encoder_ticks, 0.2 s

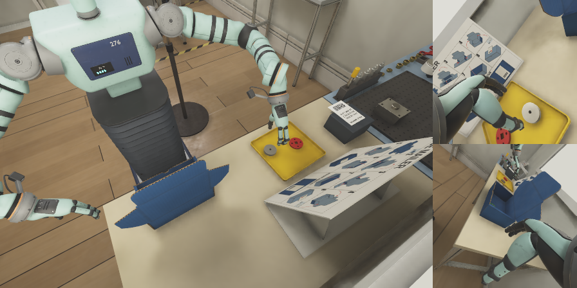R joints 41 56 -16 100 114 -95 -5, 511 -254 900, 0 0 -100, 41 91 0, 81, tips 12 -11 103, 18 89 104, 3 90 105. L joints 34 71 -20 97 86 -71 34, 555 389 886, 0 0 -100, -98 19 0, 62, tips 13 -2 105, 17 -77 105, 4 -77 105. Torso joints 208. Base. Camera 859 9 1463, -52 26 -81, 49 87 -4
2511,2687,1871,3183,3346,969,1987,81,12,-11,103,18,89,104,3,90,105,2440,2858,1824,3154,3022,1243,2432,62,13,-2,105,17,-77,105,4,-77,105,208,0,0,2048

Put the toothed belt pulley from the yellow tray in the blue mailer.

2511,2687,1871,3183,3346,969,1987,81,12,-10,104,18,89,104,3,90,105,2433,2850,1821,3150,3010,1253,2426,63,13,-2,105,17,-77,105,4,-77,105,208,0,0,2048
